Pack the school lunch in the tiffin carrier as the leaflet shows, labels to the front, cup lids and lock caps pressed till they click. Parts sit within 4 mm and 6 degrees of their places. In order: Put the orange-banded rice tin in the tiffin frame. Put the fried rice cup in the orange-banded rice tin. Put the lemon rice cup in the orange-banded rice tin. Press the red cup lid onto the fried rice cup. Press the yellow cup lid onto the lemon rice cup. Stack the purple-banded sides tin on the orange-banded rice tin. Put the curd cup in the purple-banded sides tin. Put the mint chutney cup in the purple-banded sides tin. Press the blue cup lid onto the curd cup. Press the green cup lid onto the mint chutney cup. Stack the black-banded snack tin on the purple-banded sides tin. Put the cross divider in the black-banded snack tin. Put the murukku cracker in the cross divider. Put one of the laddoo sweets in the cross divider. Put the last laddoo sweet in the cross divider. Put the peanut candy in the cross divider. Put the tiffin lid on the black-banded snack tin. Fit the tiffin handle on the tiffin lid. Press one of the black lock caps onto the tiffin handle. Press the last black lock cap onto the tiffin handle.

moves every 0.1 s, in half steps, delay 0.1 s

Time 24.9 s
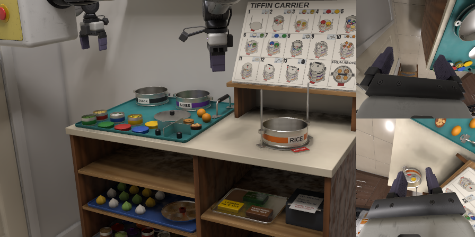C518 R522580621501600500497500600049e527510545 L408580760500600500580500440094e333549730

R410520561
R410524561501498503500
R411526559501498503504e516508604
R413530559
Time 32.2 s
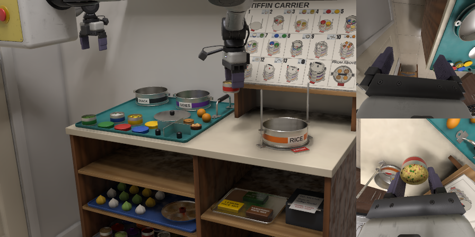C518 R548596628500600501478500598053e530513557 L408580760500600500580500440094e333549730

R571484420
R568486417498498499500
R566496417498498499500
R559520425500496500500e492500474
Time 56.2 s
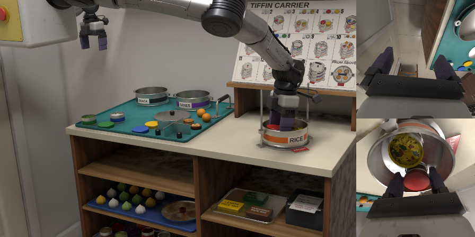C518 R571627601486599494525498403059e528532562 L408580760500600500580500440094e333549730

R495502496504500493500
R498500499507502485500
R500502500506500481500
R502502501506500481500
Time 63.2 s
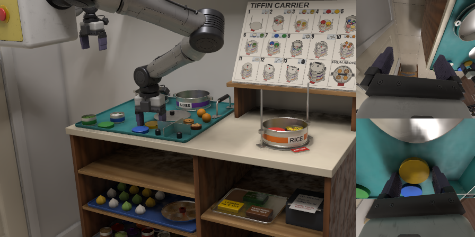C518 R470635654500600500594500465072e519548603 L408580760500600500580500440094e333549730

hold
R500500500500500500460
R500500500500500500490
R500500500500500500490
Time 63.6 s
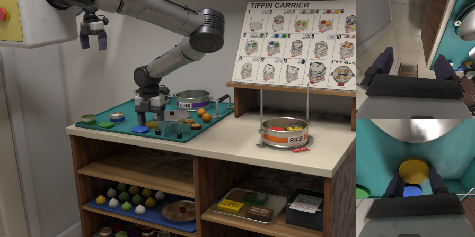C518 R470635654500600500594500465058e519548603 L408580760500600500580500440094e333549730

R500500500500500500490
hold
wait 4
R503470499
R509442497e520460492
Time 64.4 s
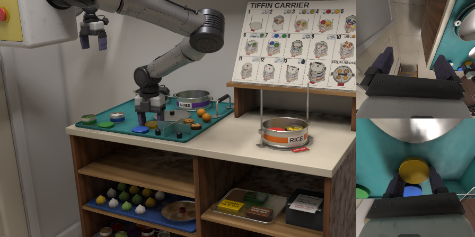C518 R470633654500600500594500465058e520547602 L408580760500600500580500440094e333549730

R535434491500508500500
R561444482498516499500
R582460475497520501500
R594474472500522500500
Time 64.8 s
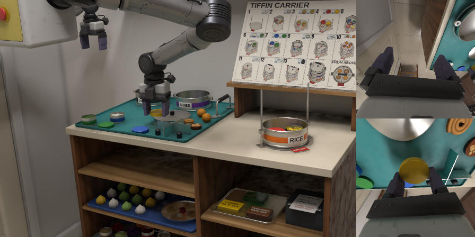C518 R480621651500600500591500458058e526536593 L408580760500600500580500440094e333549730

R601482471500524500500e520464429
R601484469500524500500e514466433
R601482471500524500500e510468438
R599482468500524500500
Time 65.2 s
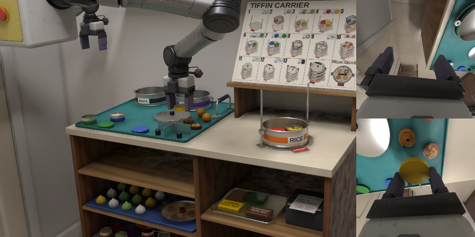C518 R502617644500600500582500442058e529529577 L408580760500600500580500440094e333549730

R599482468501526498500
R600484466501526498500
R599486464500526500500
R597486461500528500500
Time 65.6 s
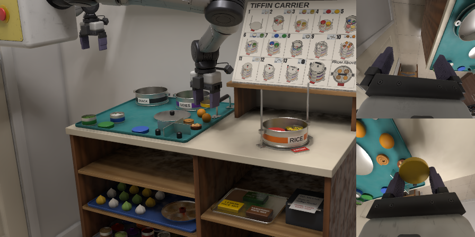C518 R524613637500600500569500427058e530525566 L408580760500600500580500440094e333549730

R599488457501526496500e498484463
R598490455502522494500e497484465
R594492452504522493500e495488465
R594494447505522491500e494492466
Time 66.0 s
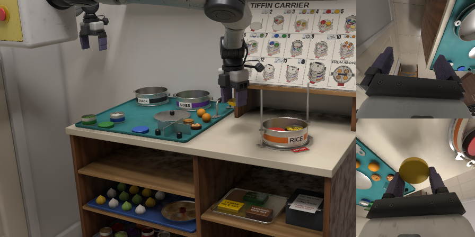C518 R546611628502600502554500416058e529522558 L408580760500600500580500440094e333549730

R591496442505522491500e494494468
R588498439505524491500e494496473
R588500439505524491500
R584504439503524491500
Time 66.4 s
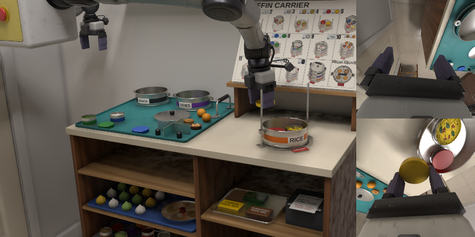C518 R568610613510599505536501407058e528521551 L408580760500600500580500440094e333549730

R570518450503520492500
R550534464504514495500
R527540482501508496500
R510538495
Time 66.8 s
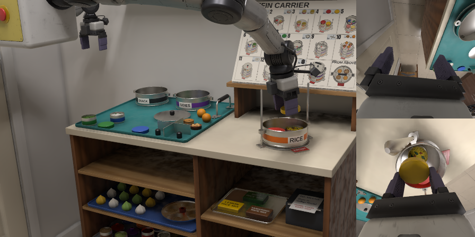C518 R580616605515599505525502403058e527524553 L408580760500600500580500440094e333549730

R500526500
R499514502
hold
hold
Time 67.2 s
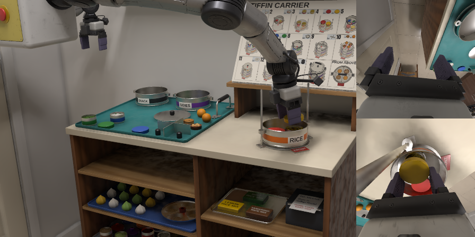C518 R580620605515599505525501403058e528526555 L408580760500600500580500440094e333549730

hold
R500510500
R500520500
R498524499
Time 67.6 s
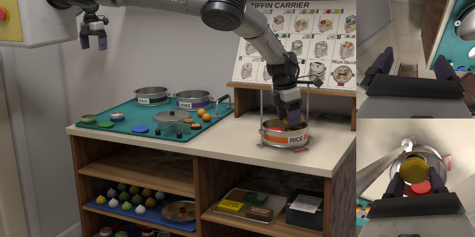C518 R580623605515599505525501403058e528528556 L408580760500600500580500440094e333549730

R500522500
R500518500
R502512501
R504506501
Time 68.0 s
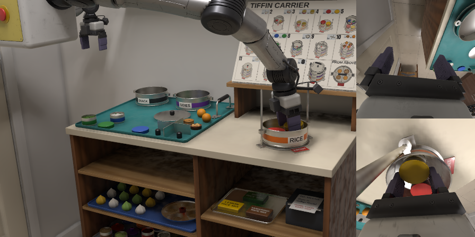C518 R580626605515599505525501403058e527530557 L408580760500600500580500440094e333549730

R508502503
R506502502497500508500
R502502501495500515500
R500502500494500519500
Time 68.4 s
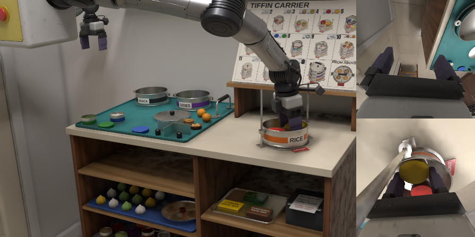C518 R581627605507600503525501403058e528532560 L408580760500600500580500440094e333549730

R499502502494500519500
R498502499496500511500
R498504499
hold
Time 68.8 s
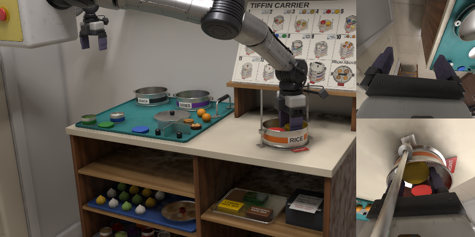C518 R581627605500600500525500403058e528534564 L408580760500600500580500440094e333549730

hold
hold
R499508497e502498507
R499516497
R496518499
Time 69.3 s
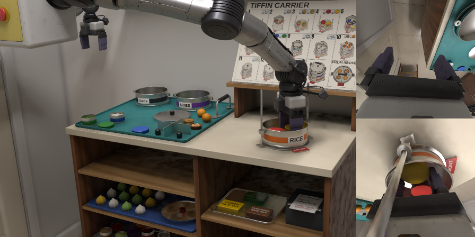C518 R581628605500600501524500403058e528533565 L408580760500600500580500440094e333549730

R494522498
R495522496
hold
R497510497
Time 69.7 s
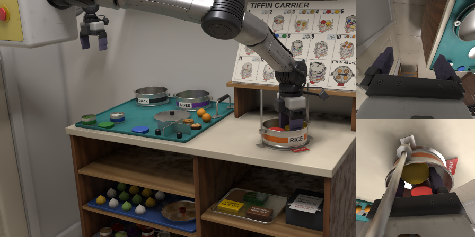C518 R581628605501600501525501403058e528533565 L408580760500600500580500440094e333549730

R496500499
R498498499
hold
hold
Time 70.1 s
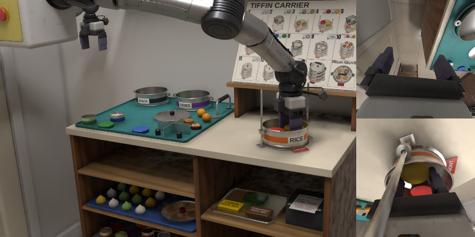C518 R581628605500600500525500403058e528533565 L408580760500600500580500440094e333549730

hold
R500500500500500500510
R500500500500500500507
hold
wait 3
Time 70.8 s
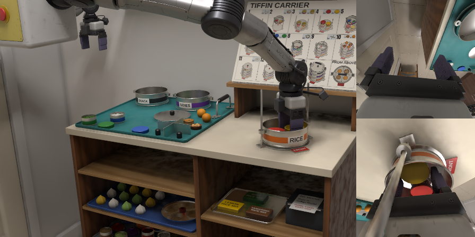C518 R581628605500600500525500403065e528533565 L408580760500600500580500440094e333549730

R500494500
R497470501
R492444506500500500496
R473440523500506500500
